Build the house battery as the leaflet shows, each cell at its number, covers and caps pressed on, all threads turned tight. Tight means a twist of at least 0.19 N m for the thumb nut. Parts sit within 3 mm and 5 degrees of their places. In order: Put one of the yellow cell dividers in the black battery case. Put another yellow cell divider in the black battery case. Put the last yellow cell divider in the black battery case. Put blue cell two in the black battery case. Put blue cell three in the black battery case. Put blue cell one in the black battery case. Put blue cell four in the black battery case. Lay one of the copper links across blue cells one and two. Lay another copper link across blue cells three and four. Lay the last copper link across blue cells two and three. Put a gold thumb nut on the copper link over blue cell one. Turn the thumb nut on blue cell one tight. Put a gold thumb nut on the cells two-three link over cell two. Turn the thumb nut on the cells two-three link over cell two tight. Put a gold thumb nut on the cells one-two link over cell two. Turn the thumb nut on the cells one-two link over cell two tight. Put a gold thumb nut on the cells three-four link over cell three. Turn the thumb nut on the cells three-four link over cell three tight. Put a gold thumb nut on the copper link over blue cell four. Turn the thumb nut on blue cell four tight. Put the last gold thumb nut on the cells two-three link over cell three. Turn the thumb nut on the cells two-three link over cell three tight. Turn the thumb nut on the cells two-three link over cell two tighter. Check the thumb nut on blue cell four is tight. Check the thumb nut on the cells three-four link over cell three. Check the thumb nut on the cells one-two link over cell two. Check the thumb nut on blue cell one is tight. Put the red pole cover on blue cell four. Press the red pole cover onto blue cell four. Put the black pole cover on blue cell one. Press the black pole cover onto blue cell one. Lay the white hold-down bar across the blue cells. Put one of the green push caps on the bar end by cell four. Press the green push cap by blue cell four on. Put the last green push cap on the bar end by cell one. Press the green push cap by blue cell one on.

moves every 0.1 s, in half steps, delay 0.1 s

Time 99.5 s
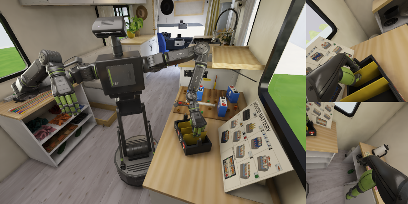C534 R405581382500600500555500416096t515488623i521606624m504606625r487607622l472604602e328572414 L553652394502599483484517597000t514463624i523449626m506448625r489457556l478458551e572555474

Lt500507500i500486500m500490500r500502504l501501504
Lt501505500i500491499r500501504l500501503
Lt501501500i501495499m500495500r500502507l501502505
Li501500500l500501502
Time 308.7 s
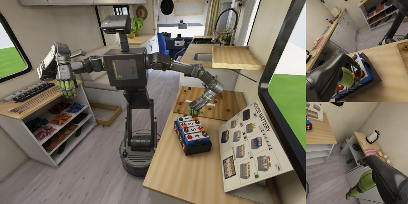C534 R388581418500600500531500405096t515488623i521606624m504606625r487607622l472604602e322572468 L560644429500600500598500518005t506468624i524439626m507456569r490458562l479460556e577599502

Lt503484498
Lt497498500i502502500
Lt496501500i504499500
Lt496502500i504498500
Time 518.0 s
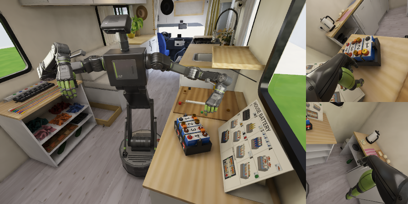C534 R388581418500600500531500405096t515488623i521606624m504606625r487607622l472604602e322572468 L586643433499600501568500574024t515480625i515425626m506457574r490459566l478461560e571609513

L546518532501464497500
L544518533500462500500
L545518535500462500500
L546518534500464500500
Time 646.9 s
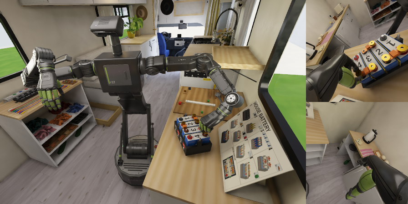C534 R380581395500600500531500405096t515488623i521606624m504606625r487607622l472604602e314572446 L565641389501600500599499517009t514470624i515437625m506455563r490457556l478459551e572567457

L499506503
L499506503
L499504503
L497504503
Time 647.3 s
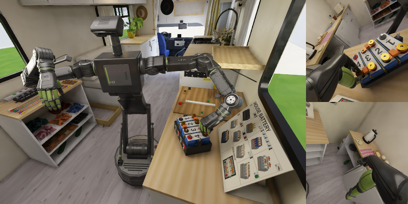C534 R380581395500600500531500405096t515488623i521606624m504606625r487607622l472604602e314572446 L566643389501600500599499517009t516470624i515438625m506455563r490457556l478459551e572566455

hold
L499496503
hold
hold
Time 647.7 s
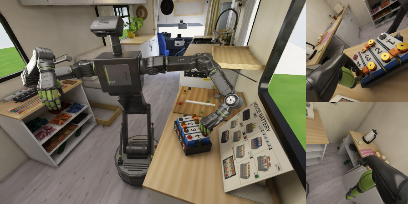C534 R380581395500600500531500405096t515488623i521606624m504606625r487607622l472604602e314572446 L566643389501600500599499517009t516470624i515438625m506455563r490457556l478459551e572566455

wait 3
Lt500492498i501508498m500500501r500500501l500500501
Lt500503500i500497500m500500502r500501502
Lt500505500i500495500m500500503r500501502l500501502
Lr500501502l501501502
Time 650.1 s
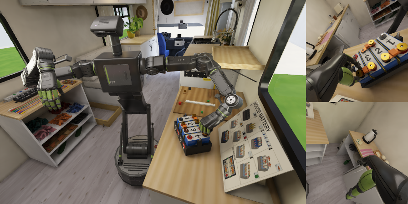C534 R380581395500600500531500405096t515488623i521606624m504606625r487607622l472604602e314572446 L566643389501600500599499517003t504466624i527441626m507456570r490458561l479460556e572566455

L497498503t495501500i504499500
Lt499504499i501496499
Lt506507500i495493500
Lt512508500i489492500
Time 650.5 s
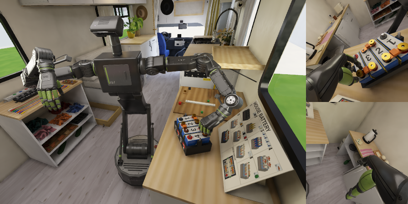C534 R380581395500600500531500405096t515488623i521606624m504606625r487607622l472604602e314572446 L566643389501600500599499517008t502469624i528438625m507456570r490458561l479460557e572566456

Lt513506500i487495500
Lt509500499i491500499
Lt505492498i497508498
Lt503486497i501514497
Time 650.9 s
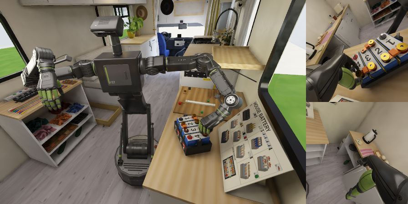C534 R380581395500600500531500405096t515488623i521606624m504606625r487607622l472604602e314572446 L566643389501600500599499517012t515472623i516436624m507456570r490458561l479460557e572566456

Lt502485497i502515497
Lt498486497
Li503513496
Lt497485497i503514496
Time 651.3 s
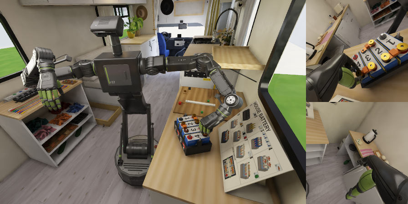C534 R380581395500600500531500405096t515488623i521606624m504606625r487607622l472604602e314572446 L566643390501600500599499517009t514471624i517438625m507456570r490458561l479460557e572566456

Li504514495
Lt498484496
Lt499483496i502515495
Lt500483497i501515496
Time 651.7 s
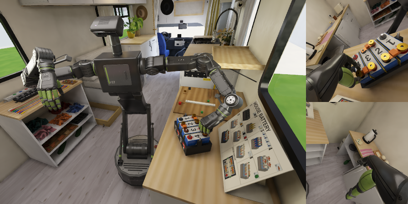C534 R380581395500600500531500405096t515488623i521606624m504606625r487607622l472604602e314572446 L565643390501600500599499517007t509470624i522439625m507456570r490458561l479460557e572566456

Lt502483497
Lt503483497i499515495
Lt497498500i504500500
Lt495501500i505498500
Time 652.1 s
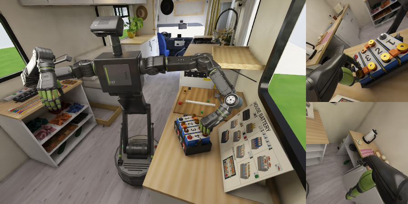C534 R380581395500600500531500405096t515488623i521606624m504606625r487607622l472604602e314572446 L565643389501600500599499517002t503466624i528443625m507456570r490458561l479460557e572566456

Lt497503500i503496500
Lt503505500i498493500
Lt509507500i491492500
Lt513506500i487493500
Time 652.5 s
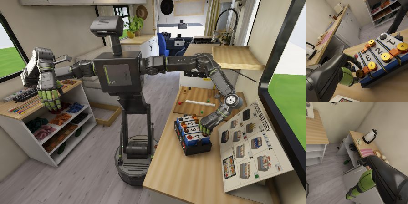C534 R380581395500600500531500405096t515488623i521606624m504606625r487607622l472604602e314572446 L565643389501600500599499517010t505471624i526436625m507456570r490458561l479460557e572566456

Lt511503499i489498500
Lt507496499i494505499
Lt503489498i499512498
Lt502485497i502515497
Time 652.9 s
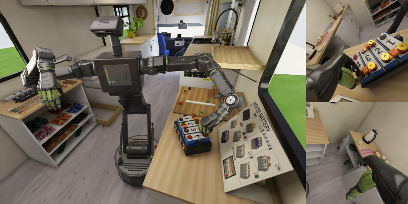C534 R380581395500600500531500405096t515488623i521606624m504606625r487607622l472604602e314572446 L566643389501600500599499517011t515472624i515437625m507456570r490458561l479460557e572566456

Lt498486496i502514496
Lt498486496i502514496
Lt498486496i503514495
Lt498485496i504514495
Lt498484496i505514495
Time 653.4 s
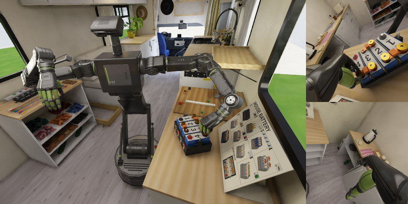C534 R380581395500600500531500405096t515488623i521606624m504606625r487607622l472604602e314572446 L565643390501600500599499517009t513471624i517438625m507456570r490458561l479460557e572566456

Lt498483497i503514496
Lt499482497i502515496
Li500515496
Lt502483497i499515495
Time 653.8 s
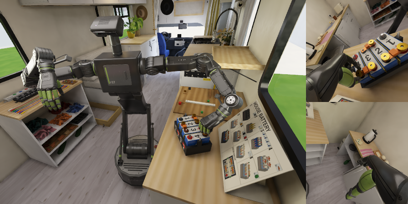C534 R380581395500600500531500405096t515488623i521606624m504606625r487607622l472604602e314572446 L566643390501600500599499517005t506468624i525440626m507456570r490458561l479460557e572566456

Lt497497500i503502500
Lt496500500i505499500
Lt496502500i504498500
Lt501504499i500495499
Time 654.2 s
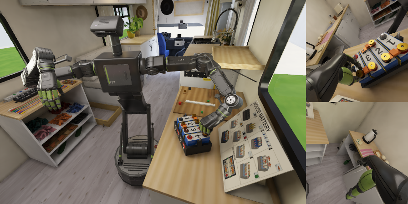C534 R380581395500600500531500405096t515488623i521606624m504606625r487607622l472604602e314572446 L565643389501600500599499517003t502466624i529442626m507456570r490458561l479460557e572566456

Lt507507500i493492500
Lt513507500i488492500
L499498503t513505500i487495500
Lt509499499i493502499
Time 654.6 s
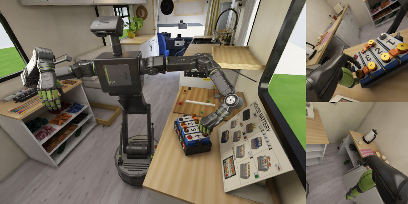C534 R380581395500600500531500405096t515488623i521606624m504606625r487607622l472604602e314572446 L566643390501600500599499517014t510473624i521434625m507456570r490458561l479460557e572566456

Lt504491498i498510498
Lt502485497i501515497
Lt498485497i501514497
Li502514497
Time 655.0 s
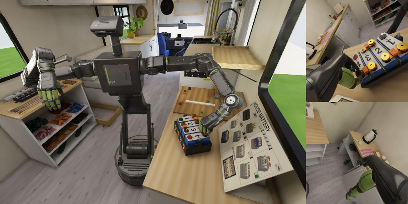C534 R380581395500600500531500405096t515488623i521606624m504606625r487607622l472604602e314572446 L566643389501600500599499517010t516471624i516437625m507456570r490458561l479460557e572566456

Li503514496
Lt498485496i504514495
Lt498484496i504514495
Lt497483496i503515495
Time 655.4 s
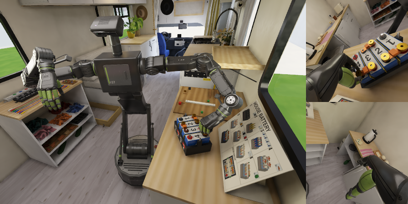C534 R380581395500600500531500405096t515488623i521606624m504606625r487607622l472604602e314572446 L566643389501600500599499517009t512471624i519438625m507456570r490458561l479460557e572566456

Li502515496
Lt500482497i501515496
Li500515495
Lt496496500i503503500
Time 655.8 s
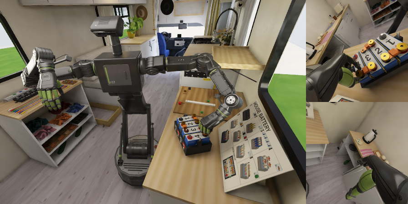C534 R380581395500600500531500405096t515488623i521606624m504606625r487607622l472604602e314572446 L566643390501600500599499517006t506468624i525440626m507456570r490458561l479460557e572566456

Lt496499499i504500499
Lt495501500i504498500
Lt498503500i501497500
Lt504506500i496494500
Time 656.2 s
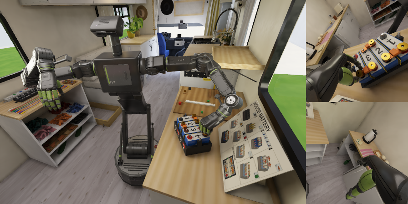C534 R380581395500600500531500405096t515488623i521606624m504606625r487607622l472604602e314572446 L565643389501600500599499517003t501467624i529442625m507456570r490458561l479460557e572566455

Lt511507500i490492500
Lt514506500i487494500
Lt511502500i490499500
Lt506494499i496506499
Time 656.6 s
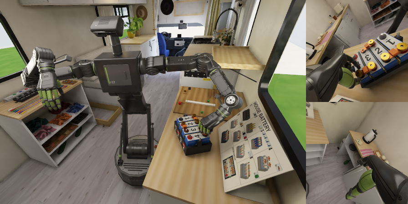C534 R380581395500600500531500405096t515488623i521606624m504606625r487607622l472604602e314572446 L566643390501600500599499517015t512474624i518433625m507456570r490458561l479460557e572566456

Lt503487497i500513497
Lt501484496i501515496
Lt498486496i502514496
hold
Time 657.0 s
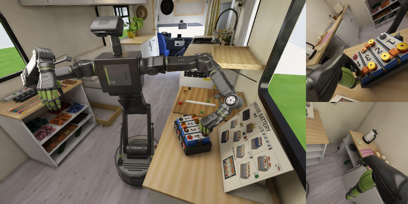C534 R380581395500600500531500405096t515488623i521606624m504606625r487607622l472604602e314572446 L566643389501600500599499517010t515471624i515437625m507456570r490458561l479460557e572566456

Lt498486497i504514496
Lt497485497i504514496
Lt497484497i504515496
Lt498483496i503515495
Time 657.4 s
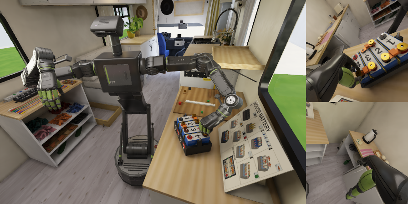C534 R380581395500600500531500405096t515488623i521606624m504606625r487607622l472604602e314572446 L566643389501600500599499517009t511470624i520438625m507456570r490458561l479460557e572566456

Lt500483496i502515495
Lt501483496i500515495
Li498515495
Lt496498500i502501500
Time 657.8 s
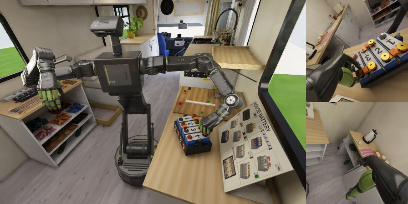C534 R380581395500600500531500405096t515488623i521606624m504606625r487607622l472604602e314572446 L566643389501600500599499517004t505467624i526441625m507456570r490458561l479460557e572566455

Lt495500500i504499500
Lt496502500i503498500
Lt502505500i499495500
Lt509507500i493493500
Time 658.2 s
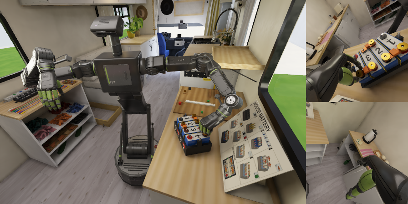C534 R380581395500600500531500405096t515488623i521606624m504606625r487607622l472604602e314572446 L565643389501600500599499517004t500467624i530441625m507456570r490458561l479460557e572566455

Lt513507500i488493500
Lt512503500i488497500
Lt507497499i493503499
Lt504490498i499511498
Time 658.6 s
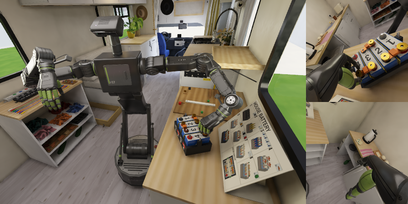C534 R380581395500600500531500405096t515488623i521606624m504606625r487607622l472604602e314572446 L566643390501600500599499517014t514474624i517434625m507456570r490458561l479460557e572566456

Lt502485497i501515497
Lt499486497i502514497
Lt498486497i502514496
Li503514495
